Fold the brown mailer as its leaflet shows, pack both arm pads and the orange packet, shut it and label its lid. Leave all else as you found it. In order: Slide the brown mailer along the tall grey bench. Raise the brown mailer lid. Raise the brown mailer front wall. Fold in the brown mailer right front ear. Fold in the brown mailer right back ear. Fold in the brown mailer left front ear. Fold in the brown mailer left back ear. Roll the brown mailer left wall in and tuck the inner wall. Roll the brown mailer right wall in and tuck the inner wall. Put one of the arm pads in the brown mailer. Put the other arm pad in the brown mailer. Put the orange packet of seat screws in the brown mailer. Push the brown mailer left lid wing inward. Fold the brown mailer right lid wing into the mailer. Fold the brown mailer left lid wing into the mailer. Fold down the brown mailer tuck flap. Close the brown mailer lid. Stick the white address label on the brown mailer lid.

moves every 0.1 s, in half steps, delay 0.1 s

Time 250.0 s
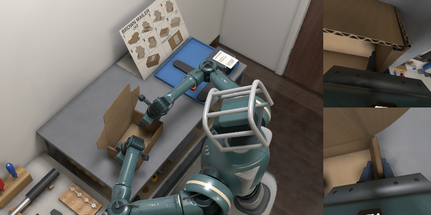C554 R483915529461590520547501588028e561865568 L455916480460589520452498412009e466865395

R501504506
R500506503
R500514503
R500520503507500498500
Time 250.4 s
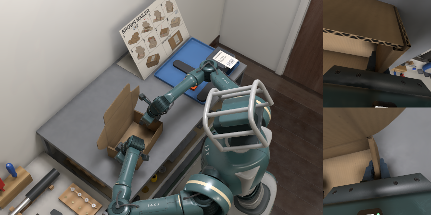C554 R483914530461590520548502588016e561865568 L455916480460589520452498412009e466865395

R500528503508502496500
R500536500507500495500
R500540500
R500544500
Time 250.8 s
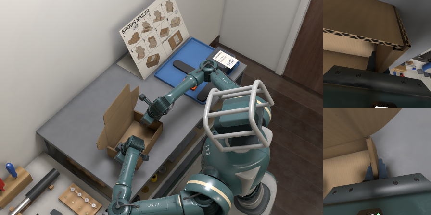C554 R484915530461589522548499588010e561865568 L455916479460589520452498412009e466865395

hold
hold
hold
R497504500500500500500 L496504502500500500500
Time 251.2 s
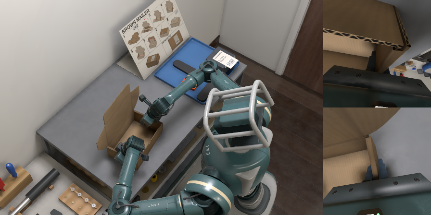C554 R484916530461589522548499588009e561866568 L455916479460589520452498412009e466865395

hold
L497504500
hold
hold
R500500500500500500500 L500500500500500500500
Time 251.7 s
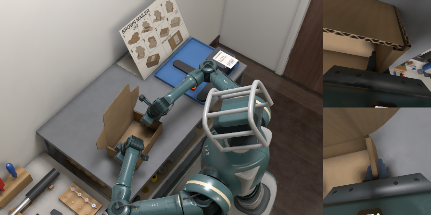C554 R483916530461589522548499588009e561866568 L454916479460589520453499412009e466865395

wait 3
R500500500500500500540 L500500500500500500517
R500500500500500500540
R500500500500500500540
R500502500500500500540
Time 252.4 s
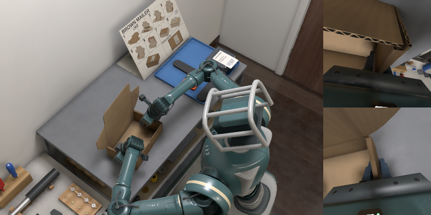C554 R483916530461589522548500588024e561865568 L454916479460589520453499412022e466865394

R500502500500500500538
hold
hold
hold
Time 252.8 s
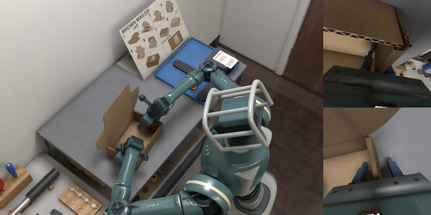C554 R483916530461589522548500588060e561865568 L454916479460590520453499412026e466865395

hold
hold
R501500498501500498500 L500500500499500502500
R513488493504502495500 L511484493494500501500
R525474485 L521466486494500501500
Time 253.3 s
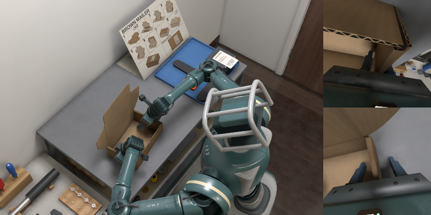C554 R483916530461590522548499588066e561865568 L454916479460589520453498412026e466865395

R534448481501500496500 L525446485498502496500
R535428485497500495500 L522440482500502490500
R536414493490502490500 L518434481502500481500
R539412509484508485500 L516436480503498474500
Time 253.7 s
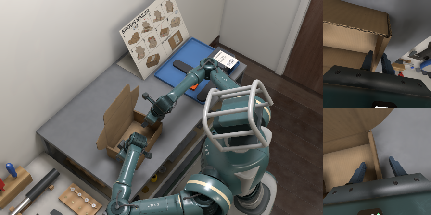C554 R490906527465591523549497587066e561861569 L459906476463591519452498413026e465860393

R548432542483528483500 L512448479507486469500
R557464572483552486500 L509470479508472465500
R564488596484570487500 L508488478507460462500
R565498604486580489500 L510496478507454462500
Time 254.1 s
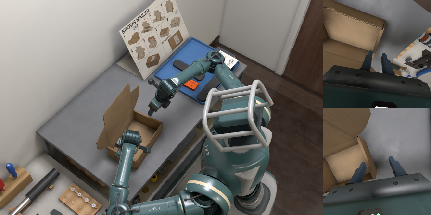C554 R500893535478596517564501576066e568854573 L462895472481596520461512409026e466856388

R560502600488584493500 L510498478507450462500
R554502592491586498500 L509498479507450462500
R546502586493586502500 L508498481507450462500
R540502578493584505500 L509500479509452464500
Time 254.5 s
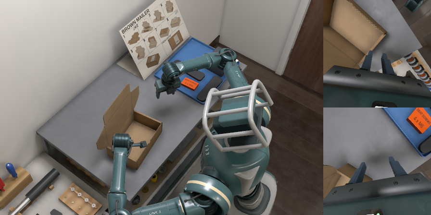C554 R512892555493598517596502527066e582854577 L464894468500597523500523403026e467858383

R539500575493584505500 L509498479507450462500
R538500574493584505500 L509496482507450462500
R538500574495586506500 L507496482507450462500
R538502574495586506500 L507498482509452464500
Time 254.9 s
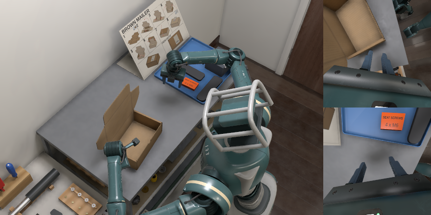C554 R520892571500599514594505466066e592855578 L466894463516594531540522411026e469861375

R538502574495586506500 L507496482509452464500
R538502574495584506500 L507496482507450462500
R536500573495584506500 L507496482507450462500
R536500573495584506500 L505494484509454464500
